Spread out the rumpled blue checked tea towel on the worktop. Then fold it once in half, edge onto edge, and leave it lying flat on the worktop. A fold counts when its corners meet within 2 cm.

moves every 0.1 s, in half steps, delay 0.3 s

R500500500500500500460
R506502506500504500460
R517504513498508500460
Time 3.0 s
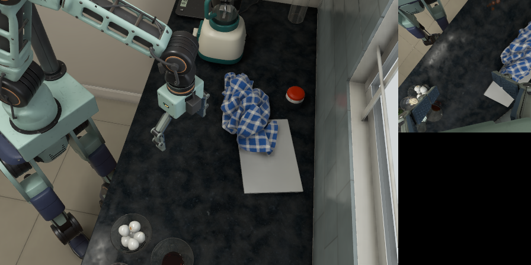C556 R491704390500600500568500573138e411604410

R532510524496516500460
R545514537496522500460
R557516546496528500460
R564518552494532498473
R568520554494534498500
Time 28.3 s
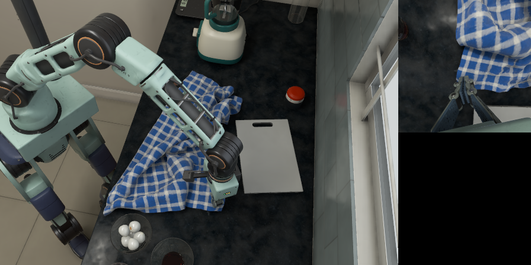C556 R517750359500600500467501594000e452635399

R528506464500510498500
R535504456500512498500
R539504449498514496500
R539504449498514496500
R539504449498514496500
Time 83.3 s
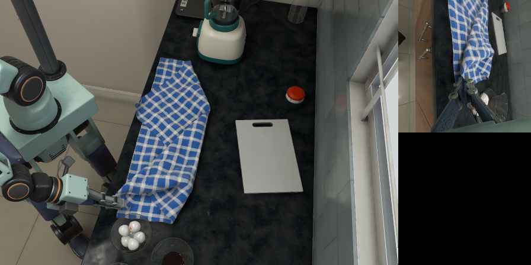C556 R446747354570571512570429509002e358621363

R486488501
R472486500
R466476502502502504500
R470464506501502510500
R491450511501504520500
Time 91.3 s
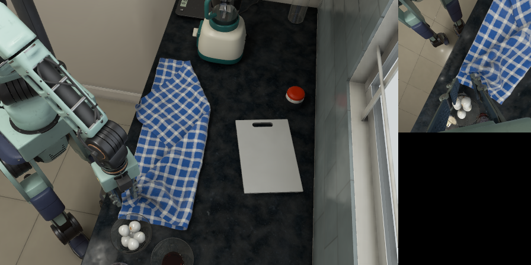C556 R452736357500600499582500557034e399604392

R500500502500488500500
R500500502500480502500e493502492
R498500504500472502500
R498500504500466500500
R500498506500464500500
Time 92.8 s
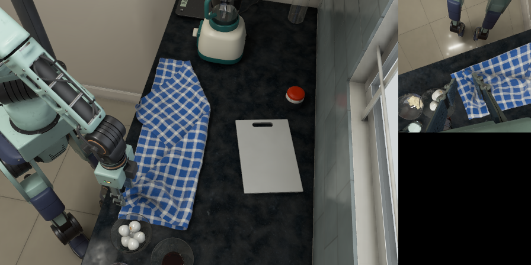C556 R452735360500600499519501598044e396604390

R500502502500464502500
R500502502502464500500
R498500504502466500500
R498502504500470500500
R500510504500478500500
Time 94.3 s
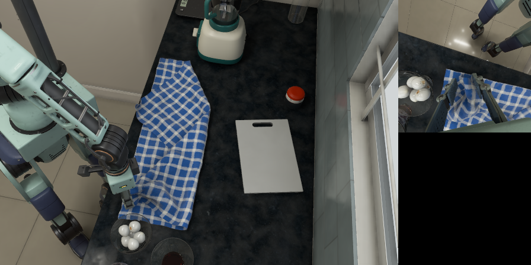C556 R451746362499600500462500593044e399609380

R500500500500500500460
R500500500500500500464
hold
hold
hold
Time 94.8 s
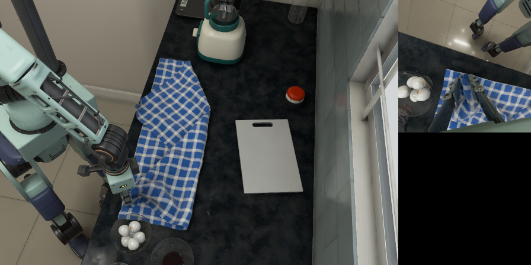C556 R451746362499600500462500593010e399609380

hold
hold
R500496500496504500500
R500490498494510498500
R500482498492516499500
R500478498488522501500
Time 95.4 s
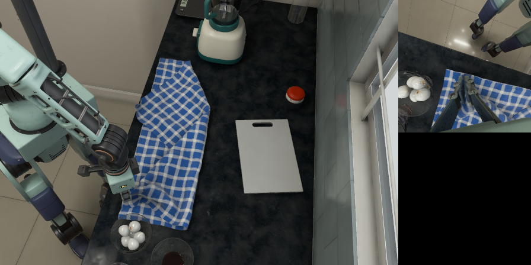C556 R451746362499600500463500593002e399608381

R502476498486526501500
R504474494484528499500
R505474490484528499500
R507476489484528497500
R509480487486528497500
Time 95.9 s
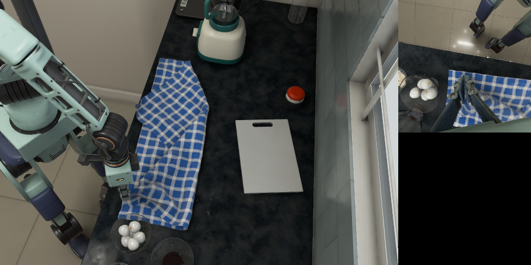C556 R452741362499599489481510598002e399604392

R505484488488524497500
R505488488490518497500
R506492494492512497500
hold
hold
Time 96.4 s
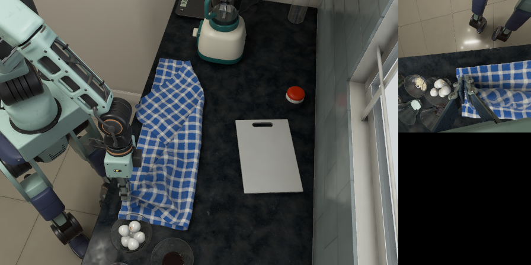C556 R454735358497597477506524597002e400603397

hold
R498506496500498504500
R494512494499494510500
R491520493497490514500
R487526491497488518500
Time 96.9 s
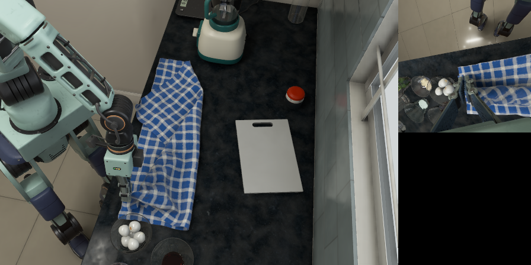C556 R454735357496596474509526596002e401603397

R487532491497484522500
R489534491496484524500
R491532493495486522500
R494530494499486520500
R496524496499490516500
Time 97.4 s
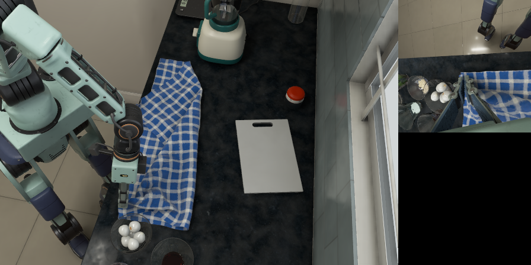C556 R451742355482594470492529595002e410608389

R498516496499494510500
R500508500500496506500
hold
R500500500
hold
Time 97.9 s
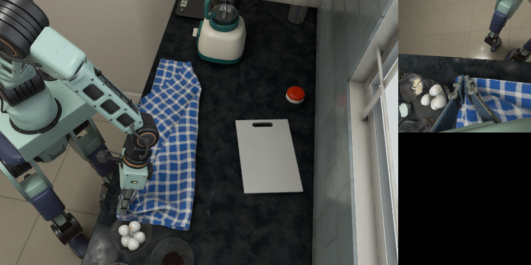C556 R450748354472591468480527594002e418613384

hold
R500500500500500500514
hold
hold
hold
R500498500
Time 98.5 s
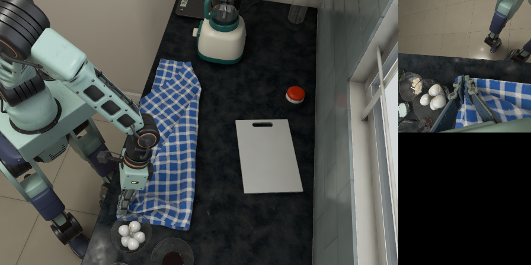C556 R450748354472591468480527594011e418613384

R502486504500500498500
R503470512500500496500
R503448522502498494500
R506434534503498492500
R508438558505502490500
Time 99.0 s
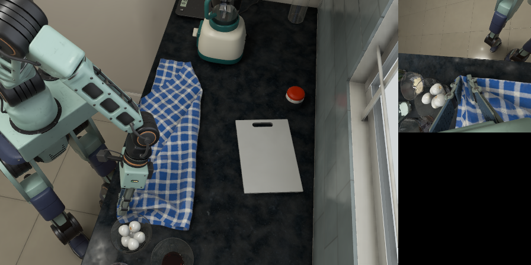C556 R450745355474591468480527594016e416611386

R507452578507506489500
R506470592509506491500
R507486598509508491526
R505496602509510491500
R505500602510508493500
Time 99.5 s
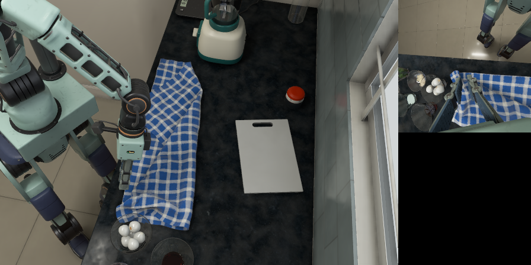C556 R452730372482595473485524596016e403603401

R503500602512508493500
R505500602511510491500
R503502600511508491500
R503504602511508491500
R501506602512510493500
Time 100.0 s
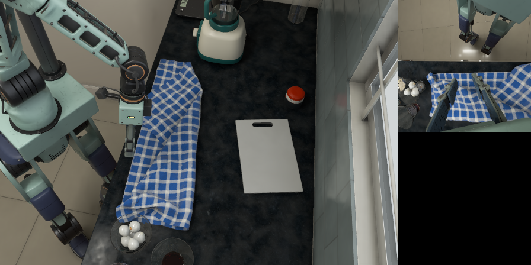C556 R454729400488598482495517598042e398600411

R501508602512508493500
R501514600511508491500
R498520596511508491500
R498528588512508493500
R499532576512508495500e543510487
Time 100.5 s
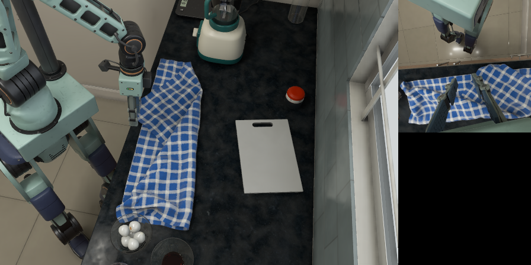C556 R454731429495600491503509600042e398600415

R500528558510506495500e539510487
R498520536506504498500
R497510520
hold
hold
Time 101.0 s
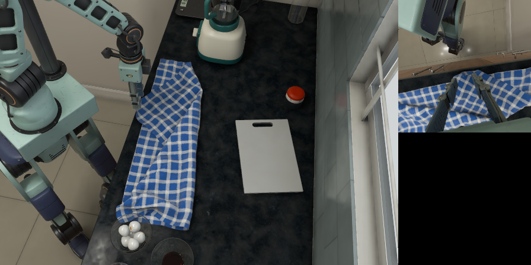C556 R454738447500600499510501600042e407602414

hold
R500500500502468500500
R500500500502436498500
R500500498500414498500
R500500500500402500500
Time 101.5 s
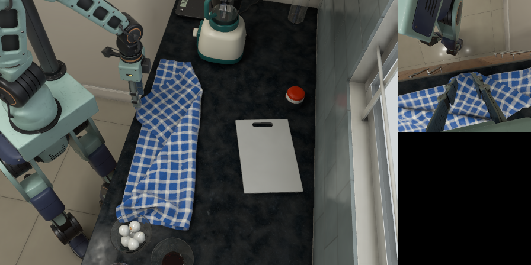C556 R454739448500600500500500600042e408602413

R502500500500398500500
R502500498500398500500
R500500500500414500500e520512467
R500500500500430500500
R496504494500458500500
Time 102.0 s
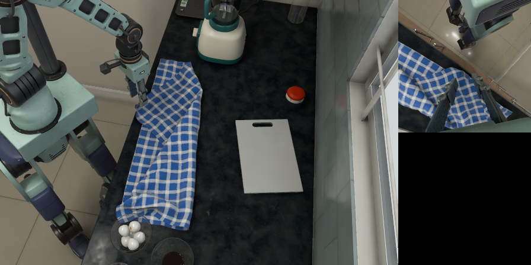C556 R454739447500600500422500562042e410604407

R491508491500480500500
R491512489500488500500
R491516487500488502500
R493522490500490502500
R498528496500494500500
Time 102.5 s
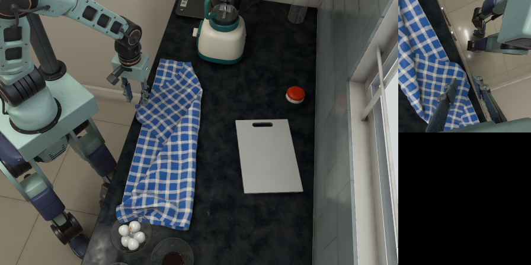C556 R452740446500600500404500528042e412605402

R500528500
R500524500500498500500
R500514500
hold
hold
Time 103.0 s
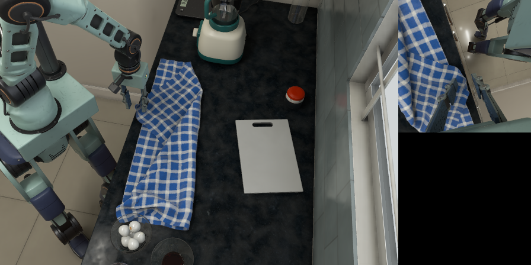C556 R452747445499600501402499522042e419608401

R500500498500500500460
R500500498500500500460
R500500500500500500460
R500500500500500500465
R500500500
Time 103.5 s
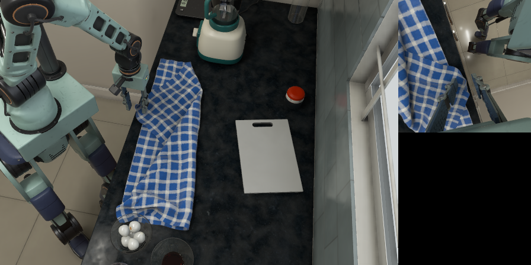C556 R452748444499600501402499522035e419608401

hold
hold
hold
R500498502
R501492508500502498500
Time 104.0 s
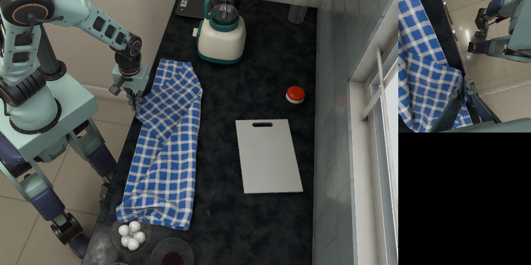C556 R452748444499600501402499522002e419608401

R501484514498504496500
R502474524498506494500
R504468530497508492500
R504472526497506492500
R503480518500504496500
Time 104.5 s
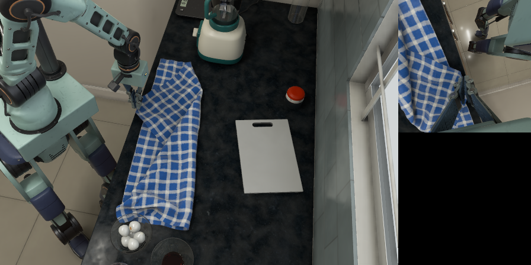C556 R452744448502600500403502525002e416606404

R503490510500504498500
hold
R500500500500500500500
hold
hold
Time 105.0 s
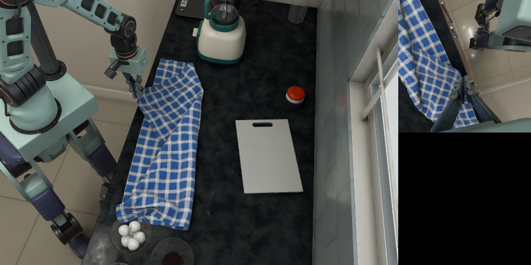C556 R453740452506600498404506529002e411604408

hold
R501496510498504496500
R503490522497508492500
R506484536495514486500
R507480548493520480500
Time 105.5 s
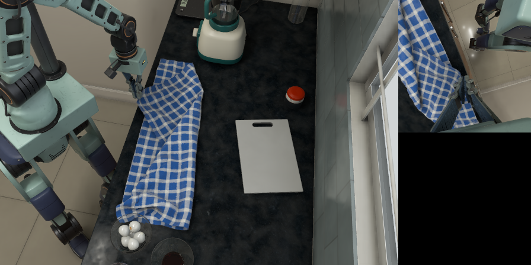C556 R453739452507600498405507530002e411604409

R508480558492524476500
R510480563494524474500
R512482565492524474500
R515484569490524475500
R515488571488524475500
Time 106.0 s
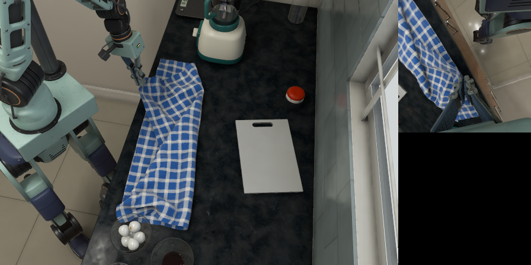C556 R455734466524596489415526545002e409603421

R515494571486524475500
R515500569486522475500
R515506567488520475500
R514514561490520477500
R516522557493518478500
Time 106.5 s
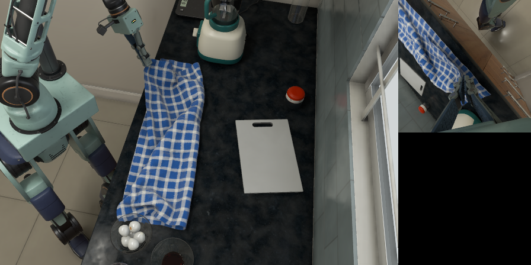C556 R459732485541586470435551557002e424612441

R518528553495516480500e525564578
R517532547495514482500
R515532537495510484500
R510524527497506488500
R505512516500504494500
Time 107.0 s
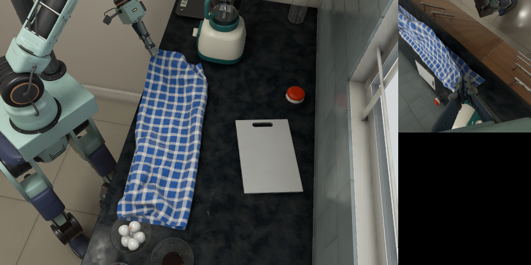C556 R464738500550574455457566562002e432629465

hold
hold
hold
R504512502498500502500
R508524501
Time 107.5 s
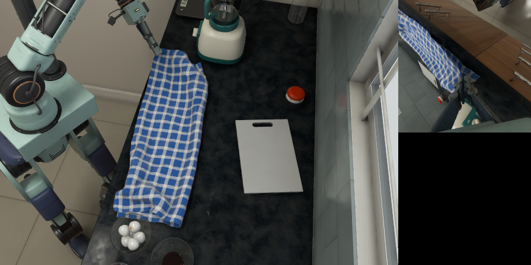C556 R466741504552571452463569562002e432635471

R510530503496502502500
R510526501496502504500
R506516502
hold
hold
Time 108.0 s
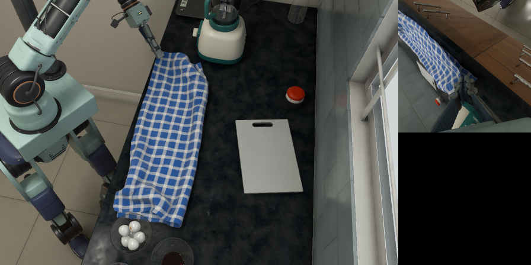C556 R468747505550571450462570561002e434640473

hold
hold
R500500500500500500518
hold
hold
hold
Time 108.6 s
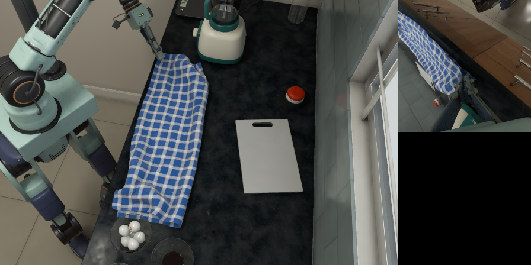C556 R468747505549571450462570561003e434640473

R498500500
R491490509
R483478517502498502500
R476466526506496504500
R476458526507494508500
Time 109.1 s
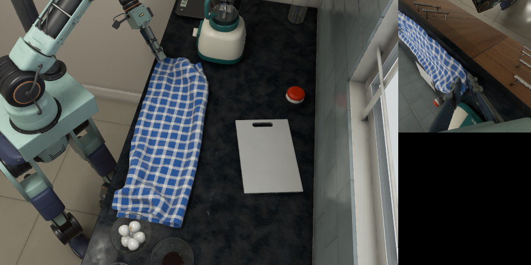C556 R467746505549571450462570561020e434640474

R485460515509488511500
R500468502511484517500
R508472493515480521500
R511472491517478521500
R513472489517476521500
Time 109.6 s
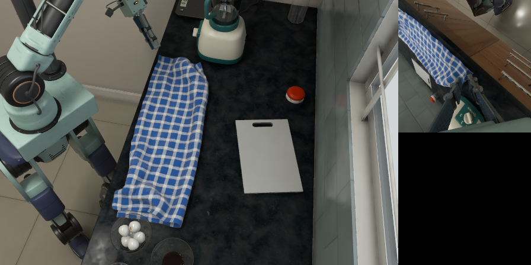C556 R463737510547579460450561562020e432631466

R515474487515476521500e506464417
R521476485515476519500e507470419
R525480484517476519540
R527486482515476519540
R529492482513474519540
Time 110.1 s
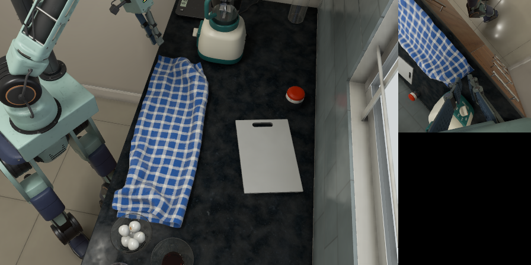C556 R467730507537592483427539556020e433619444

R535494482515474519540
R537496479515474519500
R537500479517474517500
R537502481517474515500
R535500482517476513500
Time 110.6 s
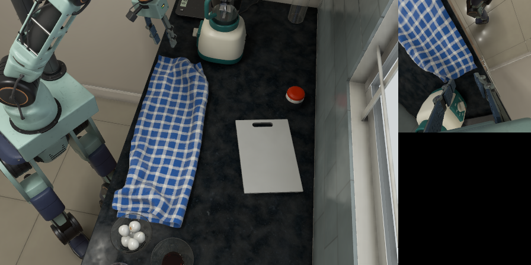C556 R475727502521598504410517540070e437618424

R531500484515478511500
R521500487513484509500
R515500491508490505500
R508500497504494502500
R502500500
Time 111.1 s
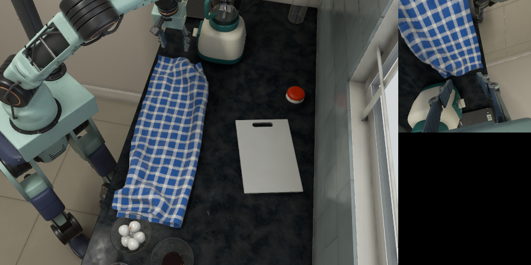C556 R484727497506597522402501521070e446626407

hold
hold
R494514500498500500460
R486528501494498500460e511510511
R480546503492496501460
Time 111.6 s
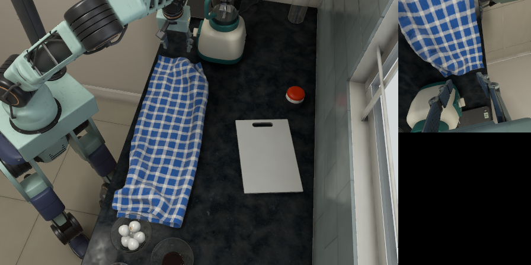C556 R485727496504597524402500518070e447628405

R478558501490494501460
R480562501492494501460
R488558501496498500470
R496552498
R498544498
